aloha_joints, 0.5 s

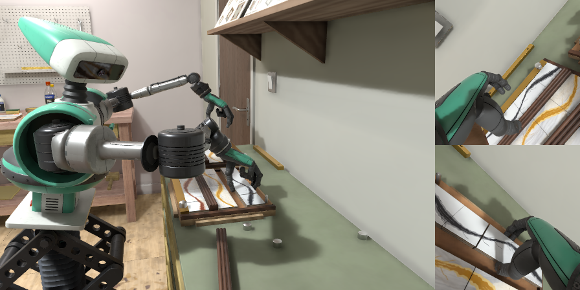R joints 101 34 -95 110 50 -82 79, 540 -50 58, 5 -8 -100, 100 -1 5, 52, tips 16 14 124, 24 80 125, 6 81 126, -10 43 57, -22 42 51. L joints 108 76 -83 91 94 -68 -4, 564 400 171, -1 1 -100, -95 32 1, 64, tips 15 -8 124, 24 -87 125, 6 -87 125, -10 -40 66, -21 -39 60. Torso joints 203. Base. Camera 247 -1043 463, 20 95 -25, 98 -22 -2
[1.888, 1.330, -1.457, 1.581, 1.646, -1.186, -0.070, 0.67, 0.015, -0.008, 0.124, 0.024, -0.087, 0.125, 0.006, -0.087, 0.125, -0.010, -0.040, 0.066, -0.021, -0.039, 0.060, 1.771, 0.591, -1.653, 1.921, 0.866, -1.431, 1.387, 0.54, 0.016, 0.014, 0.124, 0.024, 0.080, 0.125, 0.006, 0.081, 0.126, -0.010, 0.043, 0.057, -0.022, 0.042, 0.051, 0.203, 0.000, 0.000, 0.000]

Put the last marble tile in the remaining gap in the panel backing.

[1.888, 1.330, -1.457, 1.581, 1.646, -1.186, -0.070, 0.67, 0.015, -0.008, 0.124, 0.024, -0.086, 0.125, 0.006, -0.087, 0.125, -0.010, -0.040, 0.066, -0.021, -0.039, 0.060, 1.767, 0.582, -1.641, 1.886, 0.918, -1.430, 1.349, 0.63, 0.016, 0.008, 0.124, 0.024, 0.086, 0.125, 0.006, 0.086, 0.125, -0.010, 0.042, 0.056, -0.022, 0.042, 0.051, 0.203, 0.000, 0.000, 0.000]
